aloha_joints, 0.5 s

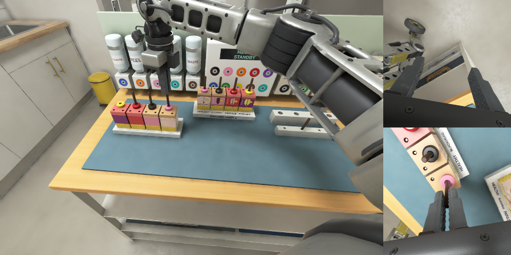R joints 95 18 -84 64 -89 98 -1, 547 -101 184, 0 0 -100, 74 -67 0, 7. L joints 91 111 -57 130 113 -115 -47, 201 418 254, 0 0 -100, 95 33 0, 64. Torso joints 419. Base. Head -20 45. Camera 116 -28 445, 67 -24 -71, -34 -94 0
[1.591, 1.936, -1.001, 2.265, 1.972, -2.016, -0.819, 0.59, 1.659, 0.314, -1.474, 1.125, -1.546, 1.717, -0.015, 0.06, 0.419, 0.000, 0.000, 0.000, -0.349, 0.784]

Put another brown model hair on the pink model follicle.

[1.591, 1.936, -1.001, 2.265, 1.972, -2.015, -0.819, 0.59, 1.621, 0.322, -1.489, 1.143, -1.566, 1.678, -0.009, 0.00, 0.419, 0.000, 0.000, 0.000, -0.347, 0.784]
